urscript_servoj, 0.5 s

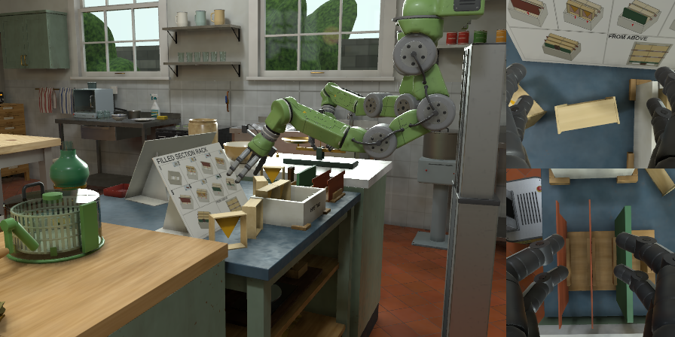R joints 43 -1 79 26 101 -165 50, 444 -405 226, 7 47 -88, 99 -15 0, 50, tips 18 -33 147, 18 33 147, -18 33 147, -18 -33 147. L joints -4 -23 69 65 28 -92 116, 604 153 207, 57 -6 -82, -10 -99 0, 126, tips 18 71 147, 18 -71 146, -18 -71 147, -18 71 147. Torso joints 832. Base. Camera 81 1676 520, 30 -94 -18, -95 -31 0
servoj([0.7548, -0.0243, 1.3840, 0.4551, 1.7707, -2.8801, 0.8748]) # right
rq_move(155) # right
set_thumb([0.018, -0.033, 0.147]) # right
set_index([0.018, 0.033, 0.147]) # right
set_middle([-0.018, 0.033, 0.147]) # right
set_ring([-0.018, -0.033, 0.147]) # right
servoj([-0.0772, -0.3927, 1.2066, 1.1389, 0.4887, -1.6006, 2.0218]) # left
rq_move(1) # left
set_thumb([0.018, 0.071, 0.147]) # left
set_index([0.018, -0.071, 0.146]) # left
set_middle([-0.018, -0.071, 0.147]) # left
set_ring([-0.018, 0.071, 0.147]) # left
set_torso([0.832])
set_base([0.000, 0.000, 0.0000])

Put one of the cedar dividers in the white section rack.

servoj([0.7537, -0.0294, 1.2221, 0.5200, 1.4857, -2.5887, 0.5652]) # right
rq_move(154) # right
set_middle([-0.018, 0.034, 0.146]) # right
set_ring([-0.018, -0.033, 0.146]) # right
servoj([-0.0772, -0.3924, 1.2172, 1.1395, 0.4948, -1.6156, 2.0281]) # left
set_torso([0.827])
set_base([0.000, 0.000, 0.0002])
